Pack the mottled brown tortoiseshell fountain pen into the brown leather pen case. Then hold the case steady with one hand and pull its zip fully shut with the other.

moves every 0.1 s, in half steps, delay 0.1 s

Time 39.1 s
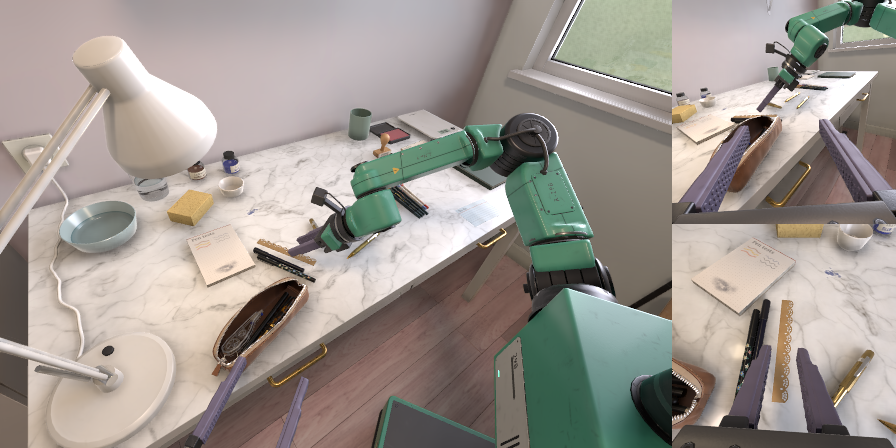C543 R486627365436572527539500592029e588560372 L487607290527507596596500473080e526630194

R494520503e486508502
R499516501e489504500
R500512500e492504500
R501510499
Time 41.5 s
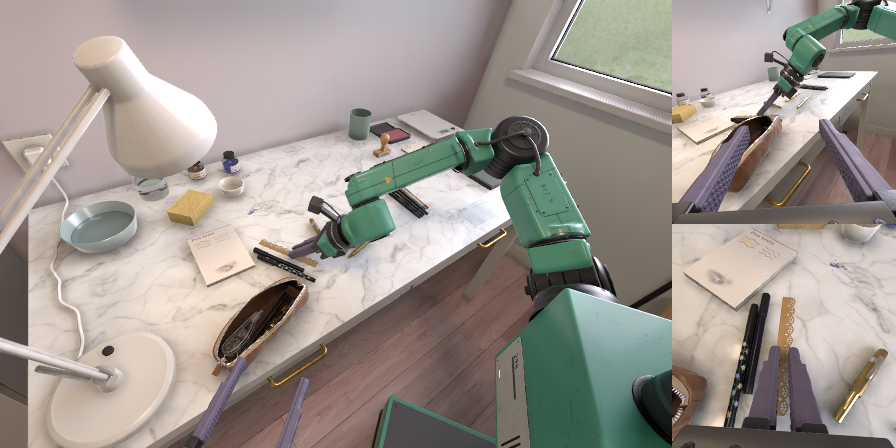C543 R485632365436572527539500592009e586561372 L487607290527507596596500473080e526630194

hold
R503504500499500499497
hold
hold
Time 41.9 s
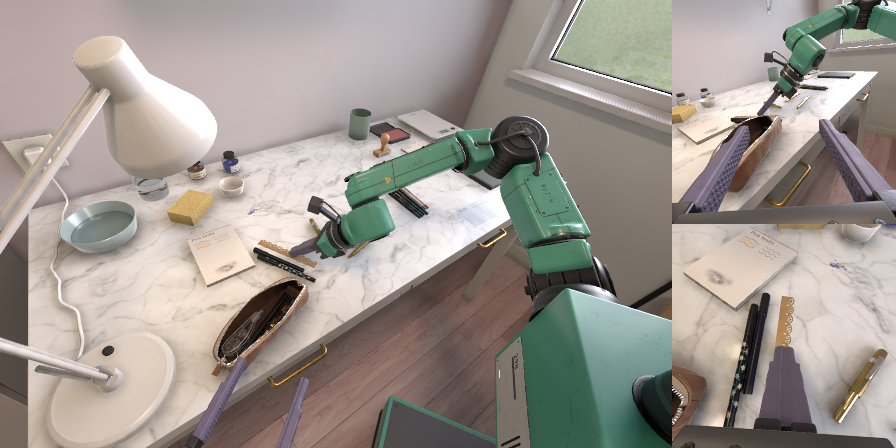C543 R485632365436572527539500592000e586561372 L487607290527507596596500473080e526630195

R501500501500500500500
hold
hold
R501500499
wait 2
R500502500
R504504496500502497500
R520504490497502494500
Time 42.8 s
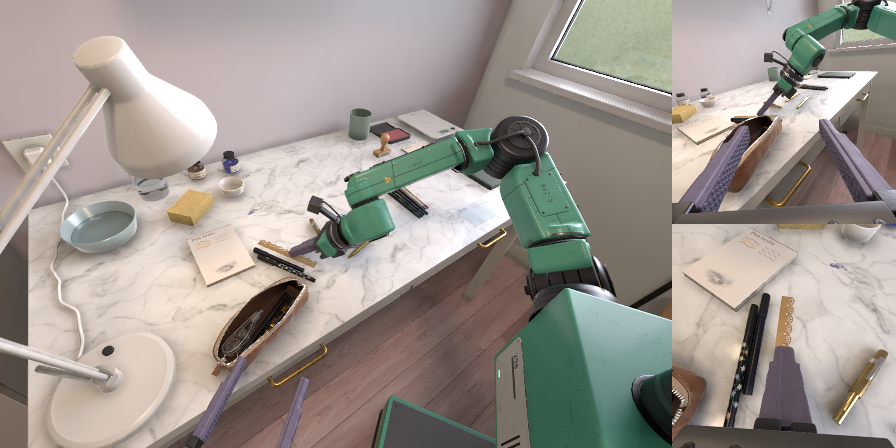C543 R485632365436572528540500592000e585561372 L487607290527507596596500473080e526630194

R535504482496502490500
R543504479493504487500
R545504478493506487500
R545504478495506486500
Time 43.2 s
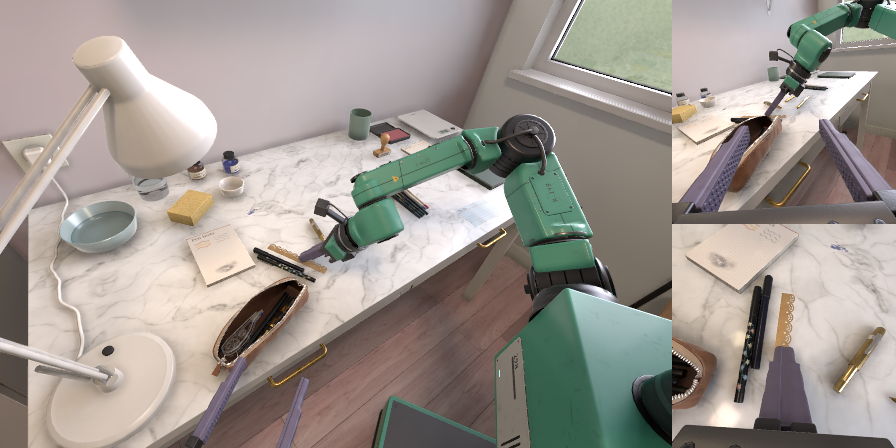C543 R493632360443578526542500591000e589560372 L487607290527507596596500472080e526630194

R545504478494506484500
R543504476491508484500
R543504476491508484500
R544504474491510484500
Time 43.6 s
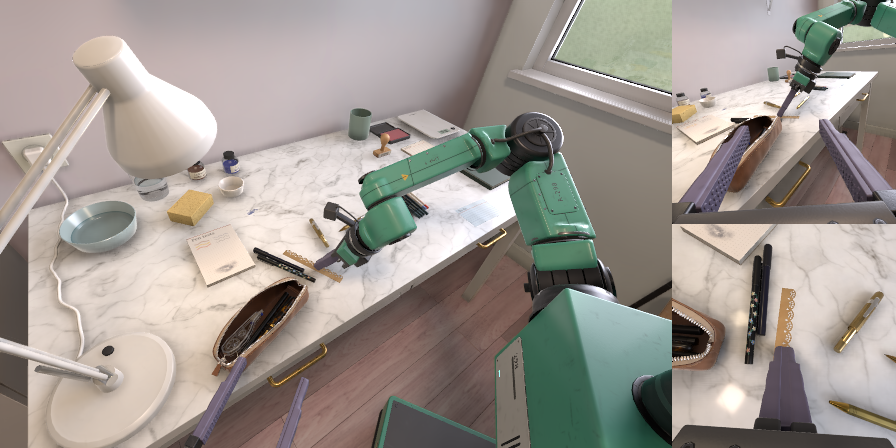C543 R502632355453585525547500588000e591559372 L487607290527507596596500472080e526630195

R542504472489510483500
R538504471489510483500
R537504469491512484500
R538504468491514484500
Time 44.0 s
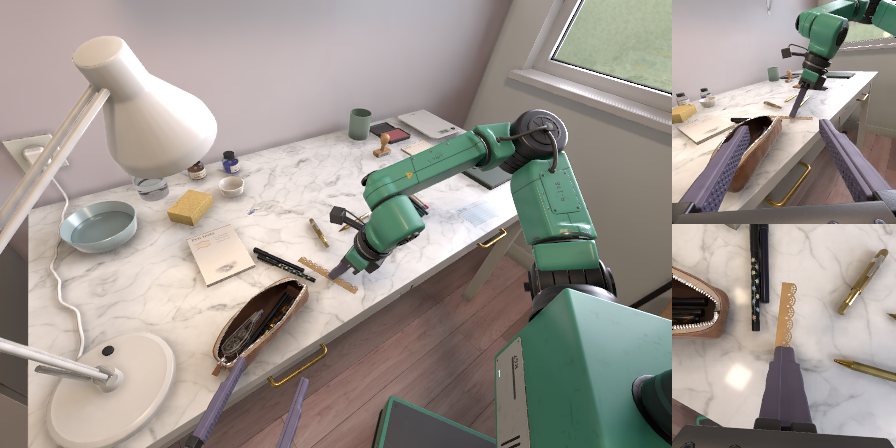C543 R511633349465591522554501584000e591557371 L487607290527507596596500473080e526630195

R537504466489514483500e486498497
R535504465488514484500
R534504463488516484500
R534504460488516484500
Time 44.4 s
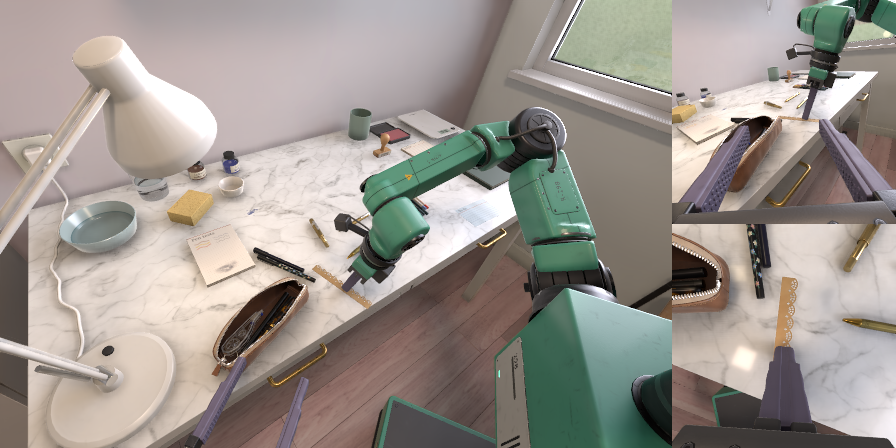C543 R517633342477596518562500578000e589557370 L487607290527507596596500473080e526630195

R531504463488516487500
R527504470491514490500
R519504477492508491500
R510504488496504496500
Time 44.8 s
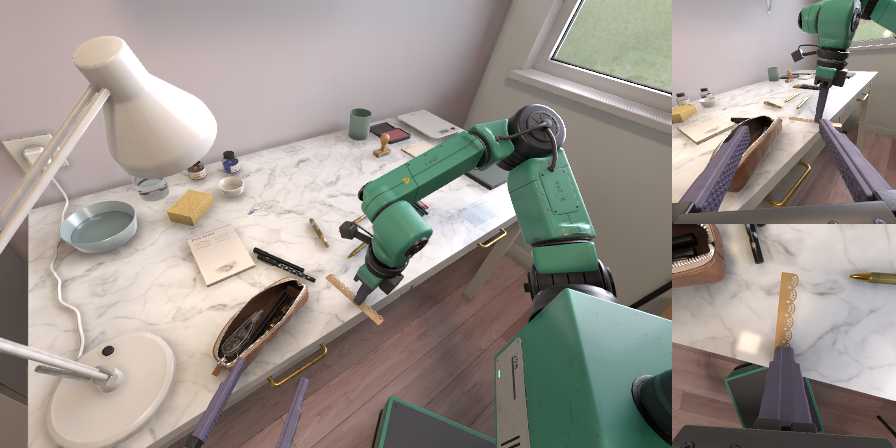C543 R523633334488599512570500571000e586555368 L487607290527507596596500473080e526630194

hold
hold
R503498500
R503492497500500500529
R512492486
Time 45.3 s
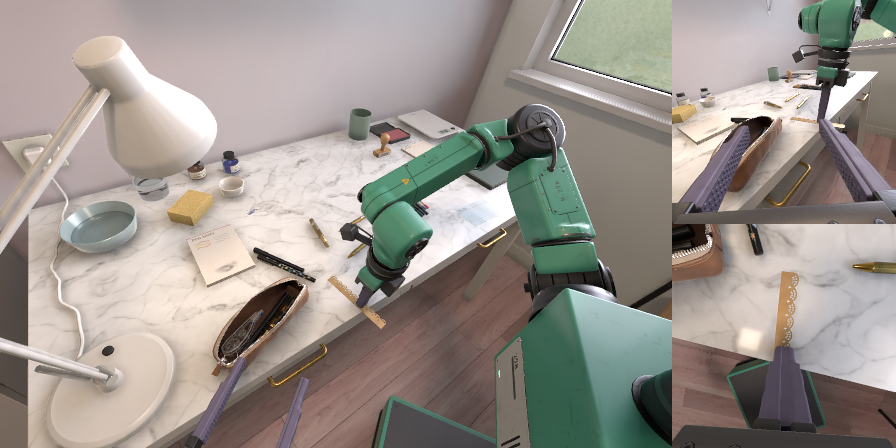C543 R524633334489599511571500570000e586554368 L487608290527507596596500473080e526630194

R521494475500502500500
R525494471
R522496474500502500500
R513498485
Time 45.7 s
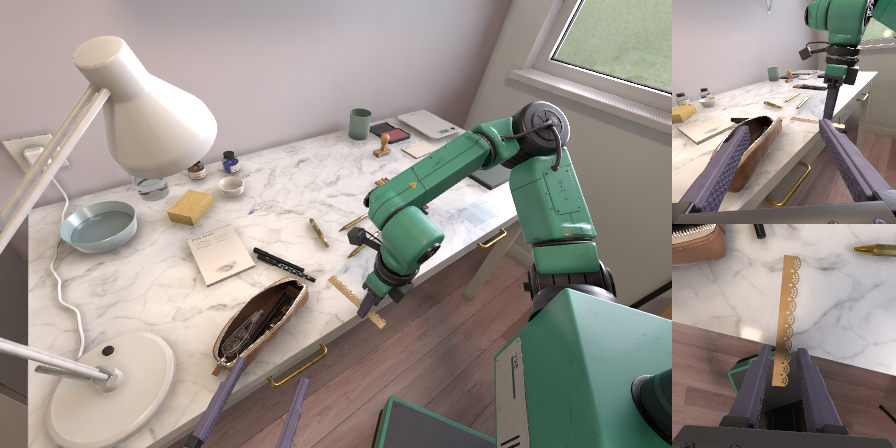C543 R528632329489599512572500570029e587552367 L487607290527507596596500472080e526630194

hold
hold
hold
R503506500496500496500
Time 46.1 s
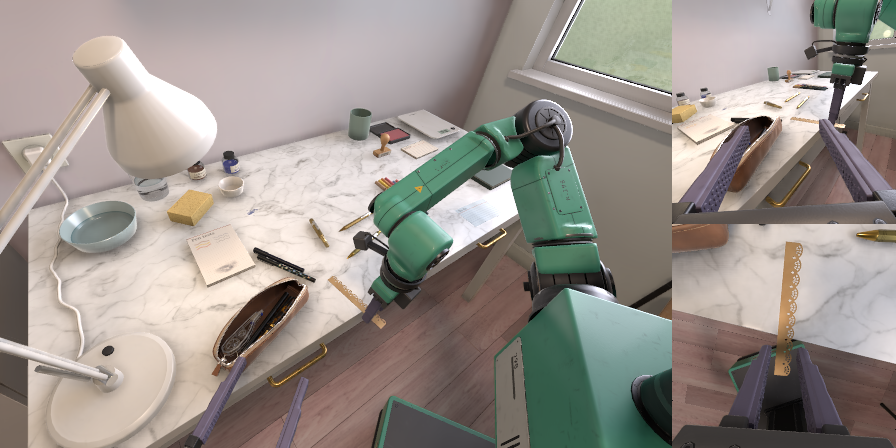C543 R529632328489599512572500569029e587552367 L487607290527507596596500473080e526630194

R504512499490500493500
R501512499489502491500
R501510499490500493500
R503506500495500494500
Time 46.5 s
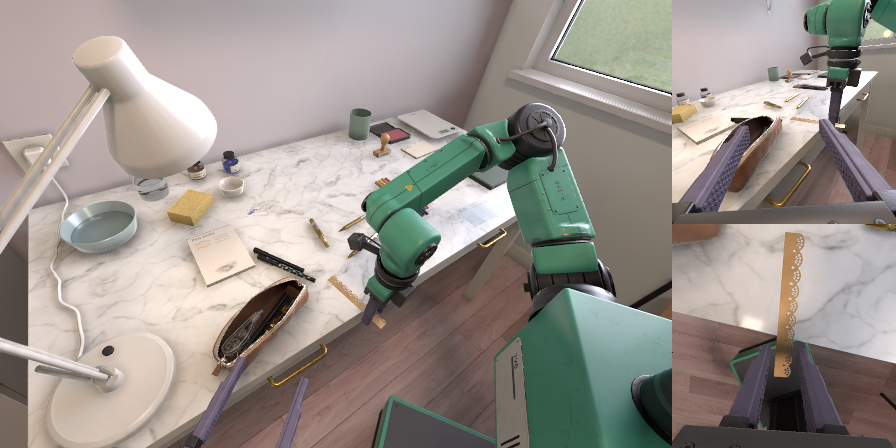C543 R529634327495600506572500569029e586554368 L487607290527507596596500473080e526630194

hold
hold
R501500499500500500497
hold
hold
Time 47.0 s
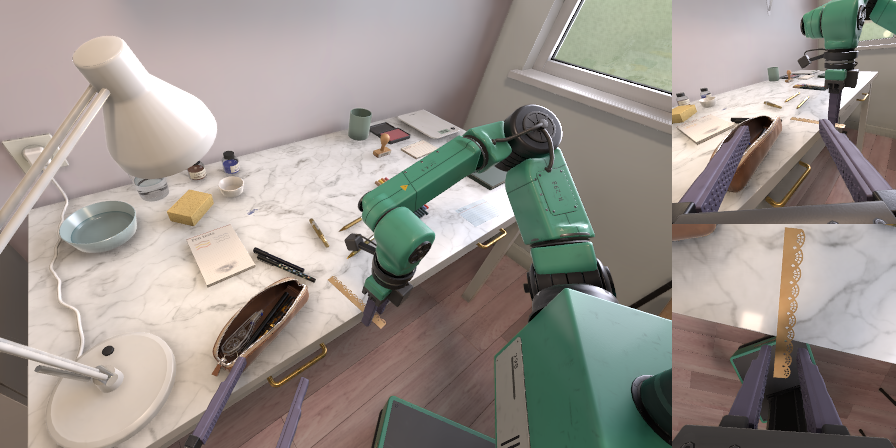C543 R529635327497600504572500569029e585555368 L487607290527507596596500473080e526630194

R501498501501500501497
hold
R501498499500500500497
hold
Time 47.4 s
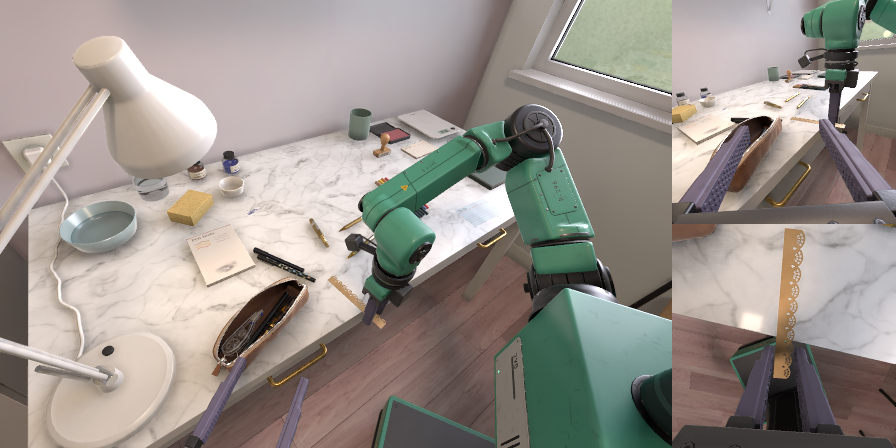C543 R529635327496600504572500569023e585555368 L487607290527507596596500473080e526630194

R503500500500500500497
hold
R503500500500500500497
hold
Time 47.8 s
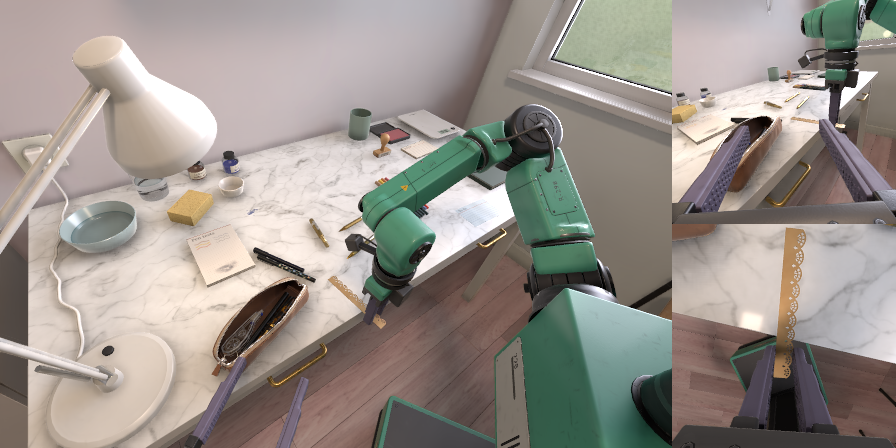C543 R529635327497600504572500569019e585555368 L487607290527507596596500473080e526630194

hold
R500500500500500500507
hold
hold
hold
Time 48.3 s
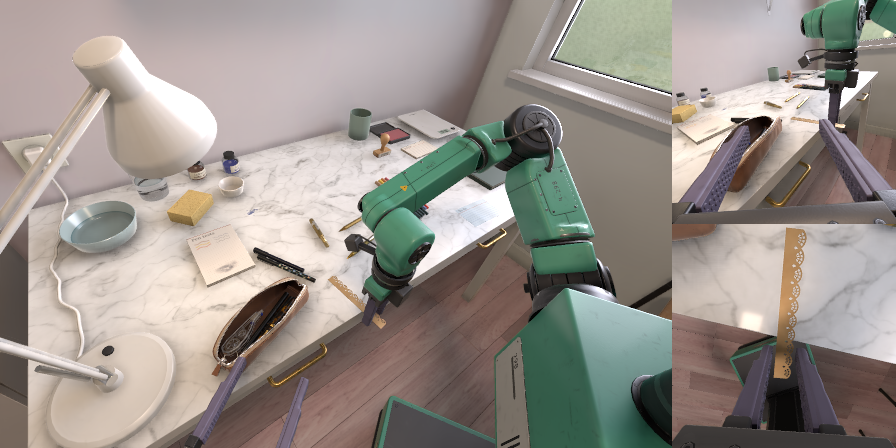C543 R529635327497600504572499569026e585555368 L487608290527507596596500473080e526630194

R503498500503500503500
R503498500507500507500
R501498499511500512500e502494496
R500496500516500518500
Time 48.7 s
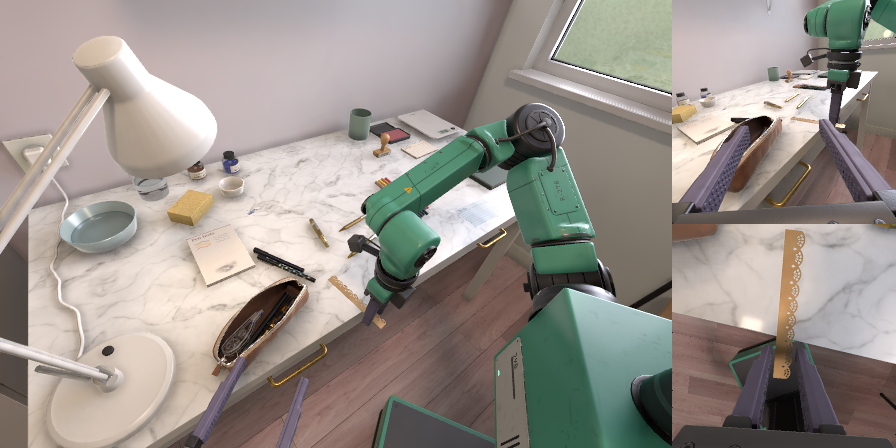C543 R529635327493599508572500569026e585554368 L487607290527507596596500472080e526630194

R500496500520500519500
R503496500522500521500e494476479
R501498499519500518500e491486487
R501498499514500512500
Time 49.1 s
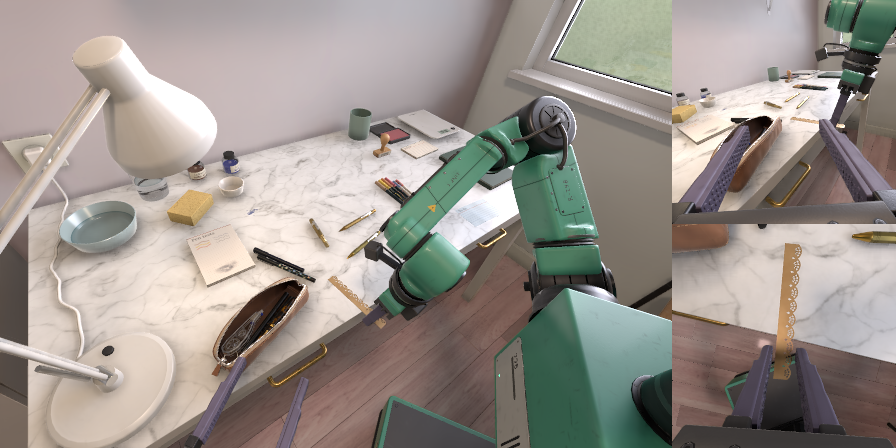C543 R529634327477594524572500569026e585549364 L487607290527507596596500472080e526630195

R501498501507500507500e493498495
Re497504503
hold
hold
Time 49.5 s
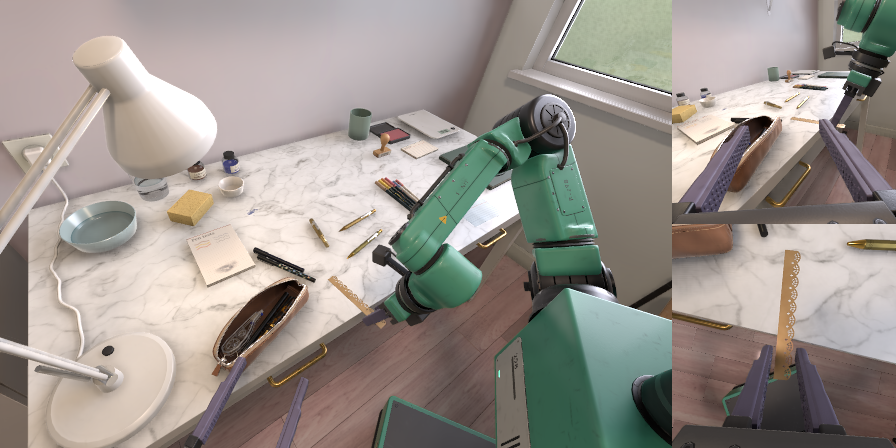C543 R529634327474593527572500569026e584549364 L487607290527507596596500473080e526630194

R501498499500500500497
hold
R503498500500500500497
R501500501500500500497
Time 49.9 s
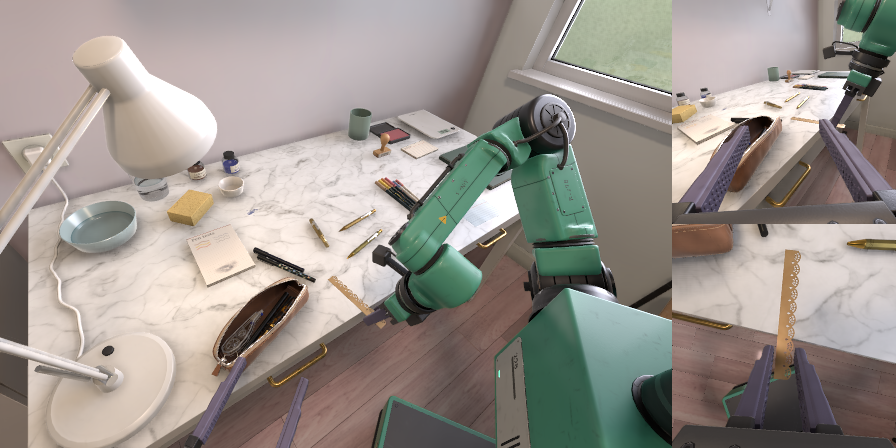C543 R529634327474593527572500569022e584549364 L487607290527507596596500473080e526630194

R501500501500500500497
R501498499500500500497
hold
R501498499501500501497
hold
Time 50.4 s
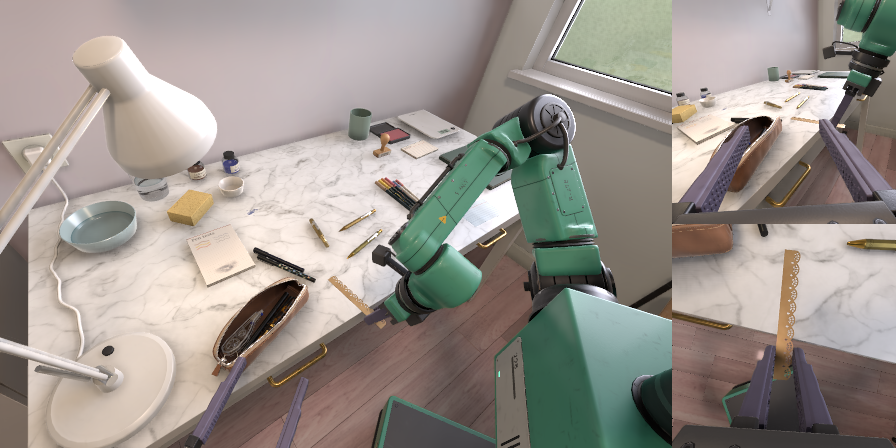C543 R529634327474593527572500569019e584549363 L487608290527507596596500473080e526630194

R501500501500500500497
hold
hold
hold
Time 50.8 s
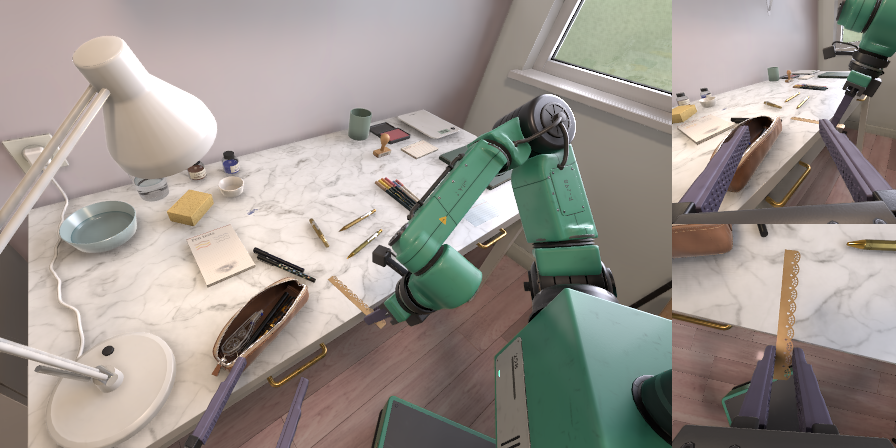C543 R529634327474593527572500569019e584549363 L487607290527507596596500473080e526630194

R501478499
R500458500500498500500
R492452500500488500500
R482454501500478500500
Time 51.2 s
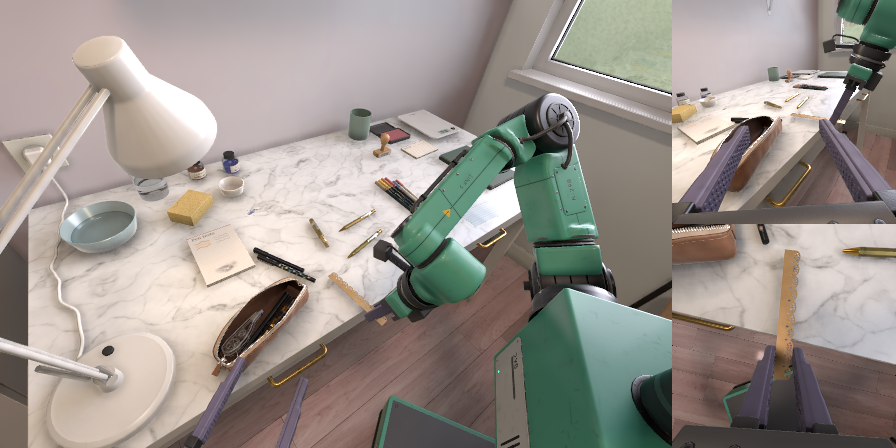C543 R528628327474593527571500570019e588548364 L487607290527507596596500472080e526630194

R472458502500470500500
R466460501501466501500
R466466501501464501500
R466470501500462500500e499520514
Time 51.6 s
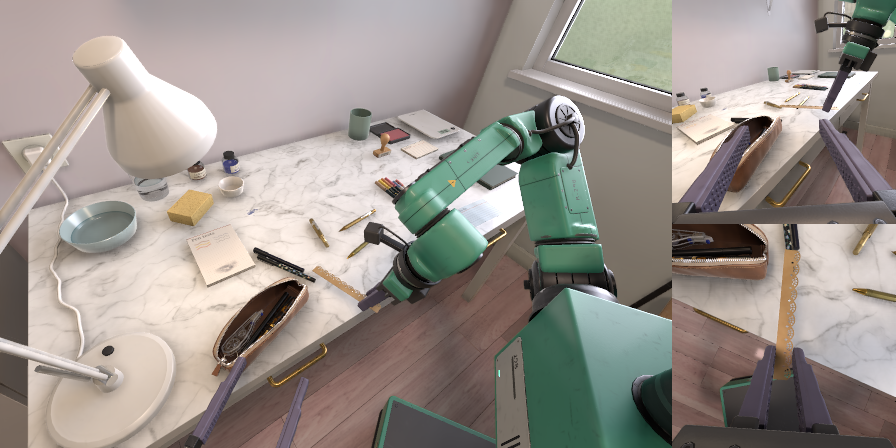C543 R523620328469593521556500583019e590550366 L487608290527507596596500473080e526630194

R466476501500462500500e495520513
R464484503501462501500e494518511
R465488500501462501500
R467492500501462501500
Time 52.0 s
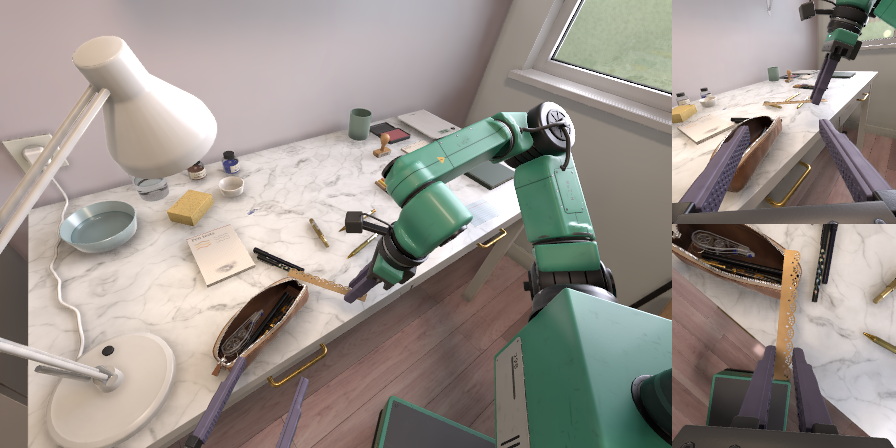C543 R515615328464593511529500596019e590554369 L487608290527507596596500473080e526630195

R467496500500462500500
R466498501500462500500
R466500501501462501500
R467500500501462501500
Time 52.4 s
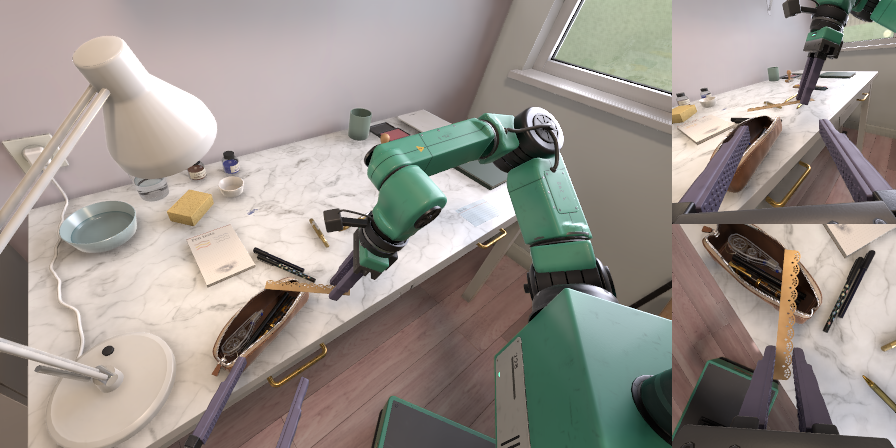C543 R506614328463593500497499600019e586557370 L487607290527507596596500473080e526630194

R467500500500462503500
R467500500499464501500
R467500500500464500500
R469500501501462501500
